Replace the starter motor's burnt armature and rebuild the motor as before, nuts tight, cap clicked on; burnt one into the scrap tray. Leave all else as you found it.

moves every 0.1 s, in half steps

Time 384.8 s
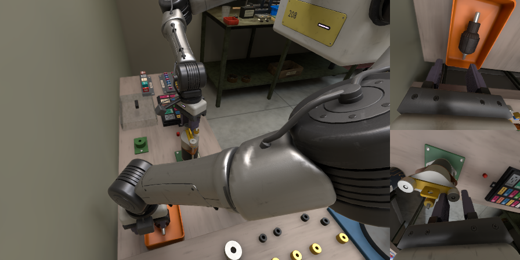C544 R497612368500600500432500573028e482540445 L474627293500600500597500524051e537532276

R493500504500418500500
R489500505500400500500
R489500505500398500500
R490500501500398500500e493470491
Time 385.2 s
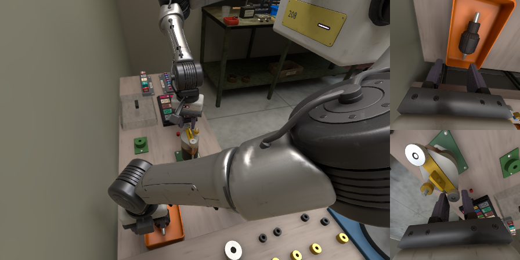C544 R495612369500600500400500503028e481535444 L474627293500600500597500524051e537532276

R489500499500398500500
R488500495500398500500
R490500494502398499500
R492500494500396500500e498478484
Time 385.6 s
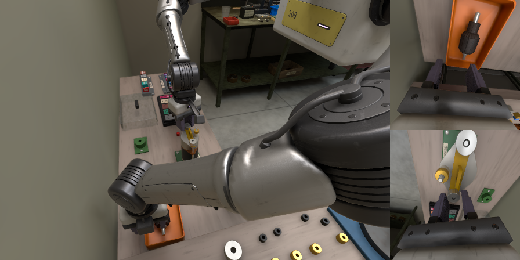C544 R493612369500600500420500439028e480530441 L474627293500600500597500524051e537532276

R493500491500404500472
R495500495500442500500
R499500498500480500500
hold
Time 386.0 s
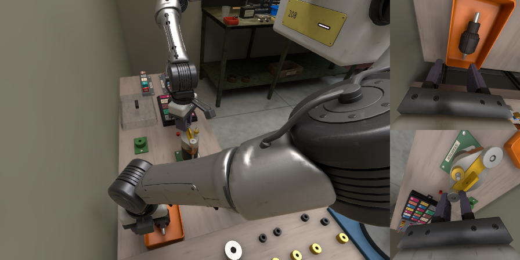C544 R492612368500600500456500410021e480527439 L474627293500600500597500524051e537532276

hold
hold
R502498499500508500500
R503500503500544500500
R506500507500582500500
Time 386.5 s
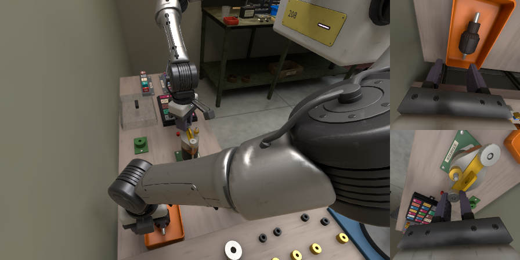C544 R492612368500600500445500417021e480528439 L474627293500600500597500524051e537532276

R508500508500602500500e500512516
R508500508500606500500
R510500506500604500500
R511500503500606500500
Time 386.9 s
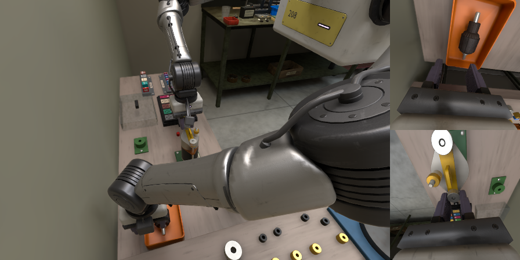C544 R494612369500600500403500478022e480532443 L474627293500600500597500524051e537532276

R513500501500606500500e504520507
R512500499500606500500e505520503
R511500495499608498500e507528504
R509500493499598498500e507526504
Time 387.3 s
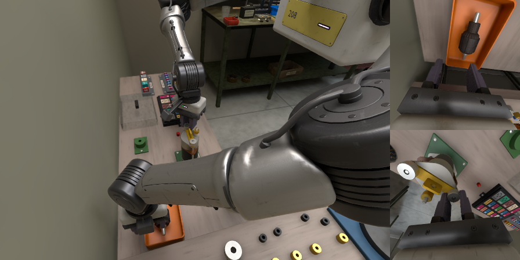C544 R496612369500600500416500554021e481537444 L474627293500600500597500524051e537532276

R505500496500560500500
R501502498500524500500
hold
hold
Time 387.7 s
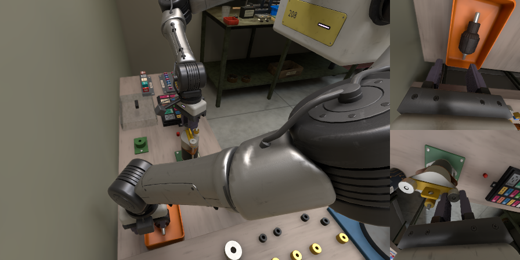C544 R497612368500600500433500574021e482539444 L474627293500600500597500524051e537532276

R500502500500502500510
R500502500500502500509
hold
hold
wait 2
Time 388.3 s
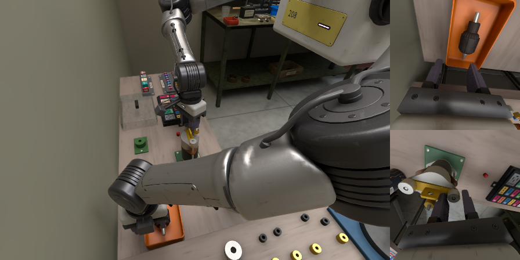C544 R497612368500600500433500574030e482540444 L474627293500600500597500524051e537532276

R500494500
R501474502
R497456505500502500500
R489454520500506500500
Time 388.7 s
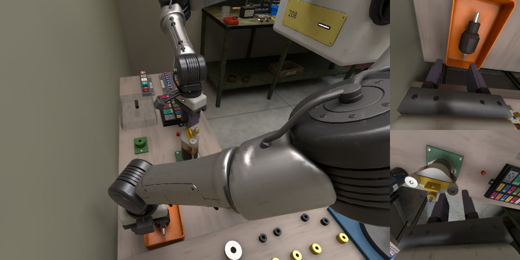C544 R497605369500600500434500575030e481537445 L474627293500600500597500524051e537532276

R478464539500506500500
R468500563500506500500
R463536575500508500497e504506572
R465564574500508500500e510520566
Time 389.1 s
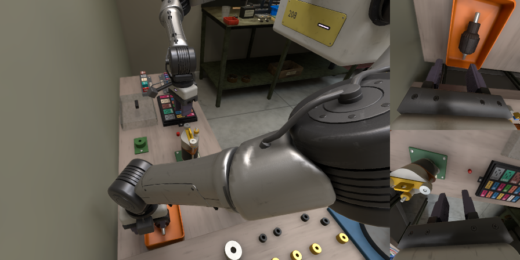C544 R490608383500600500438500579030e481535458 L474627293500600500597500524051e537532276

R466576565500506500500e515530552
R473588553500506500500e516538535
R480598539500508500500e517546518
R488602522500506500500e518550499
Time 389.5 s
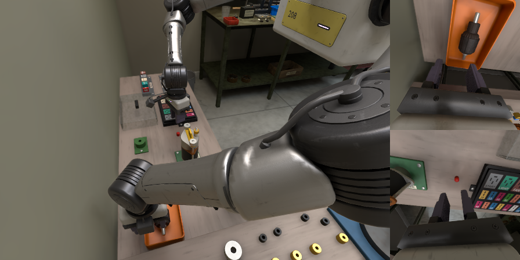C544 R484628394500600500443500582027e484543466 L474627293500600500597500524051e537532275

R494598510500506500500
R499580502
R500556500500504500500
R500528500
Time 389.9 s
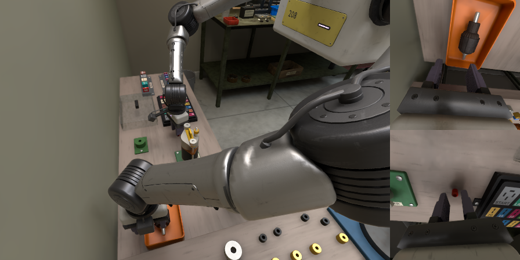C544 R484644394501600500445500584027e488553463 L474627293500600500597500524051e537532276

R500508500
hold
hold
R500508500501500502496
R498518501
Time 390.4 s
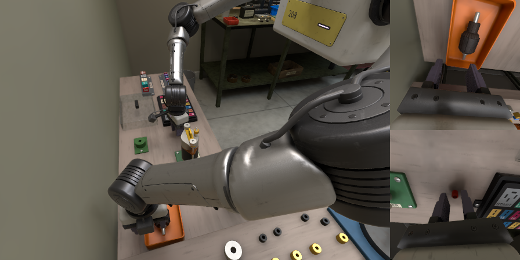C544 R484645394500600500445500584027e489554463 L474627293500600500597500524051e537532276

R500522500
R499518498
R499512498
hold
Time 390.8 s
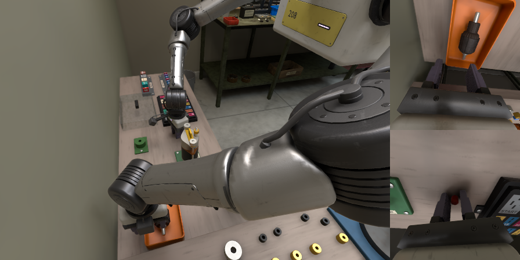C544 R484649394500600501445499584023e490556461 L474627293500600500597500524051e537532276

hold
R501498502498500501477
hold
R500500500
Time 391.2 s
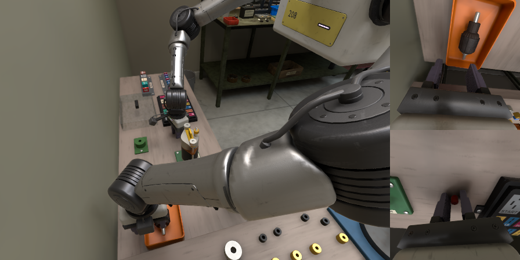C544 R484649395499600500445500584023e490556462 L474627293500600500597500524051e537532276

hold
hold
hold
R500496500
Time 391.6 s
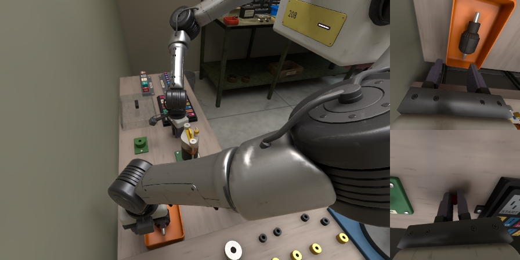C544 R484649394500600500445500584013e490556462 L474627293500600500597500524051e537532276

R500476500
R500450500e484468511
R499422502e478450519
R498402501
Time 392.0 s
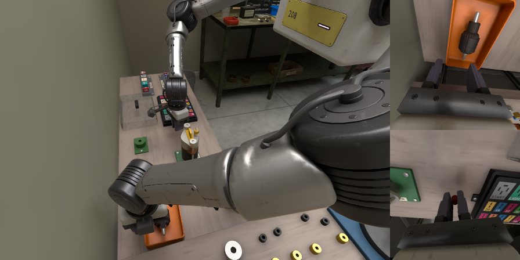C544 R484638394499600499445500584013e487550465 L474627293500600500597500524051e537532276

R503394495
R509396487
R516402468e482452488
R526410451e481458464
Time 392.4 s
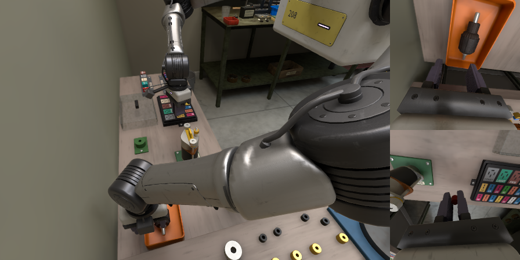C544 R486613390499600500445500584013e483539467 L474627293500600500597500524051e537532276

R535426432e484470444
R542442422
R545450415
R547458414
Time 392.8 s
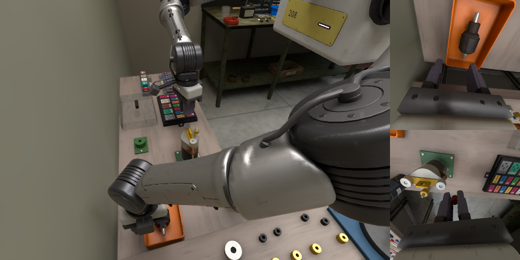C544 R496600372499600500445500584013e480534452 L474627293500600500597500524051e537532276

R543474417
R540494427e507500421
R526516451e510510445
R512530478
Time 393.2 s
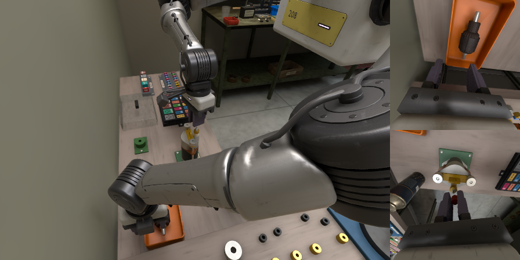C544 R503600359500600500445500584013e482535436 L474627293500600500597500524051e537532276

R503524495
R500510500
hold
R500500500
hold
R500502500
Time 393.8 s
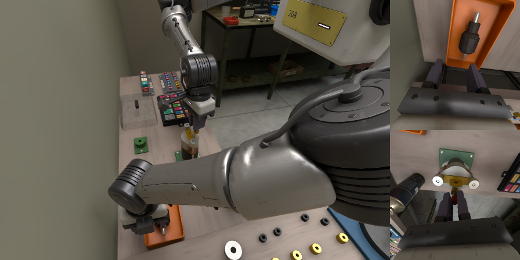C544 R503602358499600500445500584013e482537435 L474627293500600500597500524051e537532276

R499504498
R499506498
R500506500
R501506502
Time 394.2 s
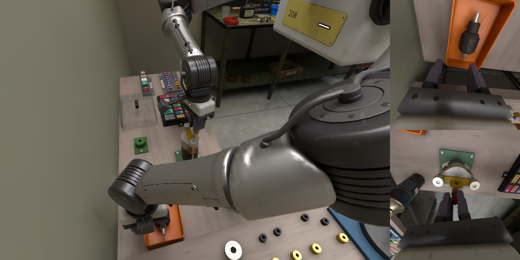C544 R503604358500600500445500584013e483538435 L474627293500600500597500524051e537532276

R500508500
R500508500
R500508500
hold
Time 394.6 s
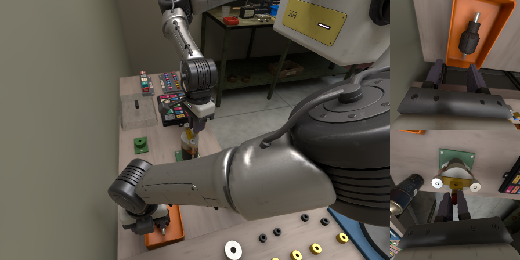C544 R503605358499600500445500584013e483539435 L474627293500600500597500524051e537532276

hold
hold
R500506500502500499500
R500508500
R500512500
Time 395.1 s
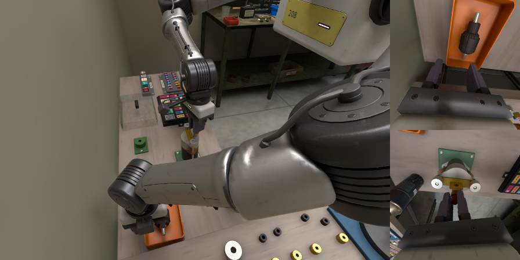C544 R503605358500600500445499584013e483539435 L474627293500600500597500524051e537532276

R500518500
R500522500
R501526502
R501530502
R500532500
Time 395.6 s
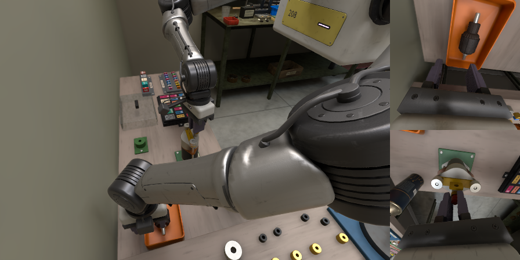C544 R503605358500600500445500584013e483539435 L474627293500600500597500524051e537532276

R500500500
hold
hold
hold
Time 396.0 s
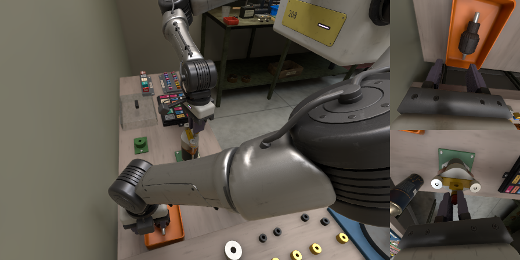C544 R503605358500600500445500584013e483539435 L474627293500600500597500524051e537532276

hold
hold
R500500500500500500510
hold
hold
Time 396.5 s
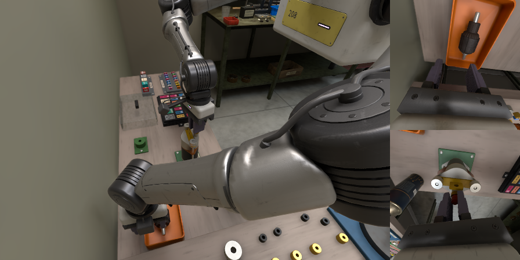C544 R503605358500600500445500584018e483539435 L474627293500600500597500524051e537532276

hold
R500494500
R500480500
R506464507500500500527
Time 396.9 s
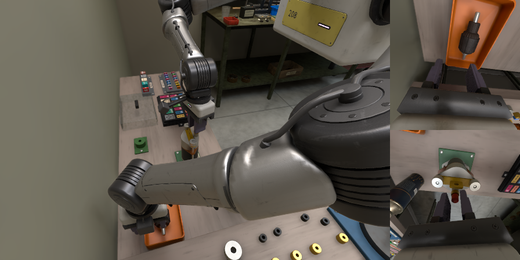C544 R503603358500600500445500584023e483538435 L474627293500600500597500524051e537532276

R520454519
R536450533
R549452542
R549458542e492478523
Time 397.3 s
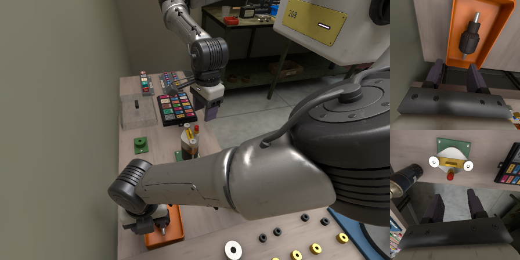C544 R508594364500600500445500584050e481533440 L474627293500600500597500524051e537532276

R538468533e494482516
R522480521e496488509
R511492509
hold
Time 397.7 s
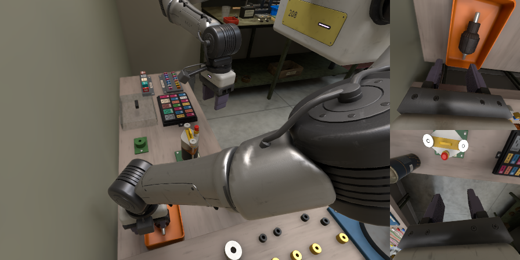C544 R516588370500600500445500584050e480531442 L474627293500600500597500524051e537532276

R500500500
hold
hold
hold
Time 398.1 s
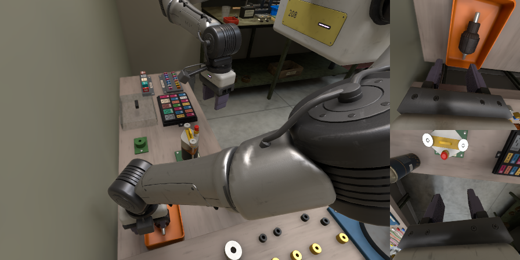C544 R516588370500600500445500584050e480531442 L474627293500600500597500524051e537532276

hold
hold
hold
hold
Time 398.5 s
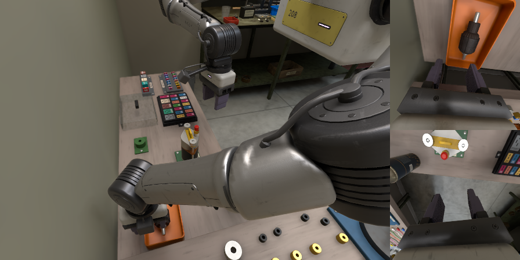C544 R516588370500600500445499584050e480531442 L474627293500600500597500524051e537532276

done
